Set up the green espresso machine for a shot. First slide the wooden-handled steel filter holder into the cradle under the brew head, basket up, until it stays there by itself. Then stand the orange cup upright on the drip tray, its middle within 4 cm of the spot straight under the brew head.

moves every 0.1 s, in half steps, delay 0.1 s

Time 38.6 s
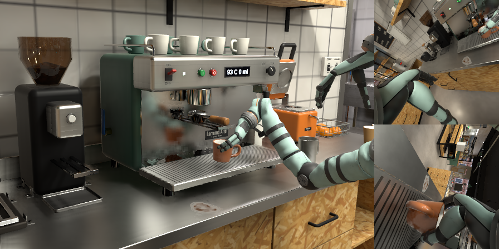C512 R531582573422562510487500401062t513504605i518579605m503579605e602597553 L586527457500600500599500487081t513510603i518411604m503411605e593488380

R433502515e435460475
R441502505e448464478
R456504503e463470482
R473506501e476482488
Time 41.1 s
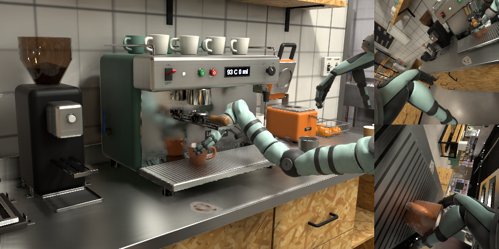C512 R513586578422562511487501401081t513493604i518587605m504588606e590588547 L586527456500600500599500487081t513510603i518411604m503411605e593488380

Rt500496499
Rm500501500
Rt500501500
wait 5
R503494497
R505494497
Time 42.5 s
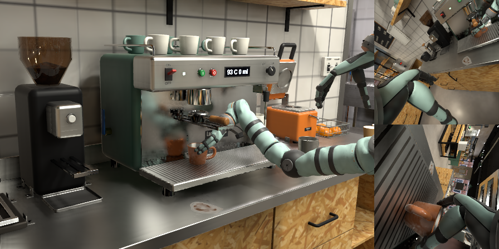C512 R516585578422562511487501401081t513489603i518589604m504589606e592590548 L586527456500600500599500487081t513510603i518411604m503411605e593488380

R559484495
R567484488500502500500
R572484479e552538515
R576482465497504500500e558540512
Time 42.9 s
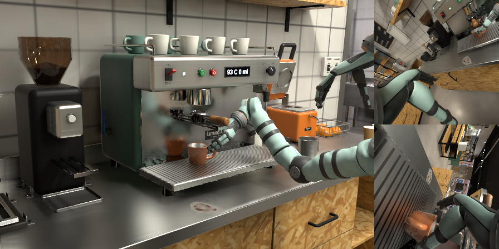C512 R531582575422561513485501401081t513489603i518589604m504589606e603598552 L586527456500600500599500487081t513510603i518411604m503411605e593488380

R578482453498506499500e565542510
R578484450498508499500e565536510
R574486452497506500500e562530507
R560488462497504500500e550520505
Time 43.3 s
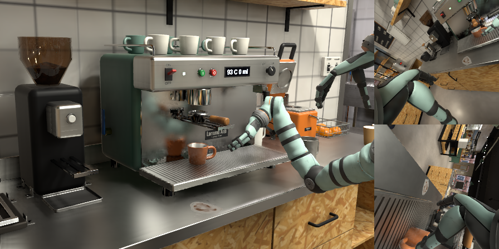C512 R546579567423561517479501402081t513489603i518589604m504589606e618607554 L586527456500600500599500487081t513510603i518411604m503411605e593488380

R543492473498504499500
R524494484
R509496492
R503496497
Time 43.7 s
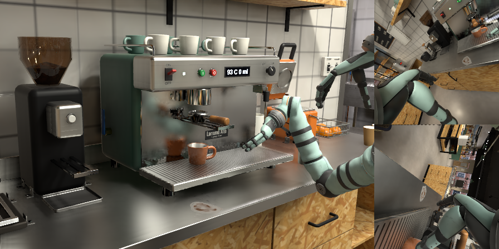C512 R554578562424562519476501403081t513489603i518589604m504589606e623608555 L586527456500600500599500487081t513510603i518411604m503411605e593488380

hold
hold
hold
hold
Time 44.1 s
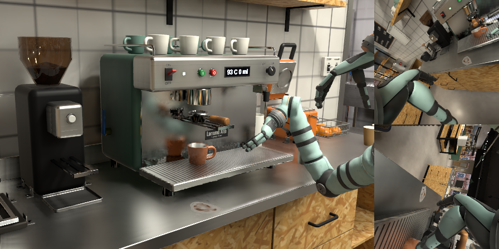C512 R554578562424562519477500403081t513489603i518589604m504589606e623608555 L586527456500600500599500487081t513510603i518411604m503411605e593488380

hold
hold
hold
hold
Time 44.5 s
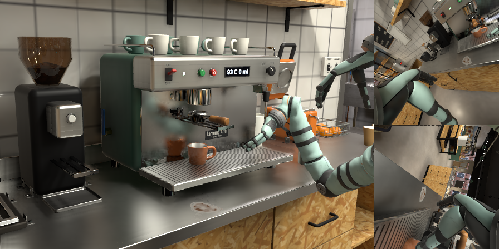C512 R554578562424562519477500403081t513489603i518589604m504589606e623608555 L586527456500600500599500487081t513510603i518411604m503411605e593488380

hold
hold
hold
hold
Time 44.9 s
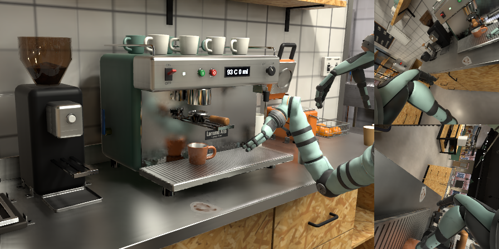C512 R554578562424562519477500403081t513489603i518589604m504589606e623608555 L586527456500600500599500487081t513510603i518411604m503411605e593488380

done
